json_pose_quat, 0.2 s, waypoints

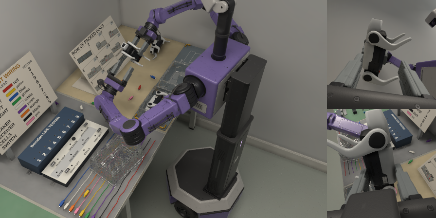R 443 137 342, 5 82 -56, 100 -6 0, 51. L 431 234 311, -4 -82 58, -100 5 1, 68. Base. Camera -474 1182 1411, 39 -55 -74, -81 -59 2
{"right": {"position": [0.443, 0.137, 0.342], "rotation": [0.319, -0.644, -0.606, -0.342], "gripper": 0.051}, "left": {"position": [0.431, 0.234, 0.311], "rotation": [0.646, 0.320, -0.331, 0.609], "gripper": 0.068}, "base": [0.000, 0.000, 0.000]}

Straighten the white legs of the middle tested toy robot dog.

{"right": {"position": [0.443, 0.137, 0.343], "rotation": [0.320, -0.644, -0.605, -0.342], "gripper": 0.041}, "left": {"position": [0.446, 0.212, 0.311], "rotation": [0.645, 0.317, -0.340, 0.607]}}
